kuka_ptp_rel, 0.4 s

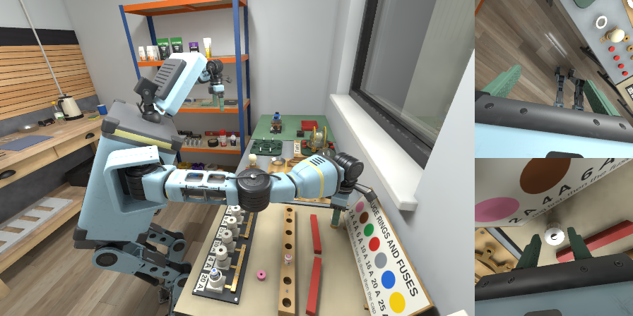R joints 115 37 -78 37 -100 93 -128, 660 -461 899, 0 0 -100, -79 -61 0, 47. L joints 160 47 -103 93 -61 106 -133, 479 282 1157, 0 0 -100, 0 -100 0, 110. Torso joints 377. Base. Camera 147 -876 1461, 30 83 -47, 93 -37 -6

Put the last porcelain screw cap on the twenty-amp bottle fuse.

R: PTP_REL {A1 -1.11, A2 -0.07, A3 -0.04, A4 -0.16, A5 0.02, A6 -1.11, A7 0.41}
